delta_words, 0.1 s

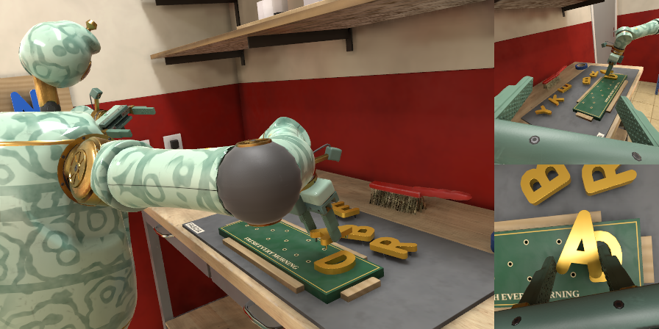R 111 331 763, 29 93 23, 61 0 -79, 55. L -317 111 1144, 91 7 -42, -41 37 -83, 110. Base. Camera 420, -3 23 97, 99 12 0

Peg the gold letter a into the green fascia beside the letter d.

R left 34 down 14 away 17 ccw 9 close 10 L away 1 B500500500
